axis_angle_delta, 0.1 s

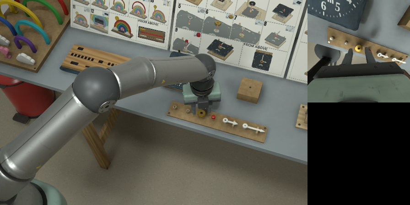R 540 -372 52, 0 0 -100, 42 -91 0, 37. Camera -97 -570 1150, 47 27 -84, 37 -93 -9

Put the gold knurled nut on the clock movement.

position: 0.0 0.0 -1.5
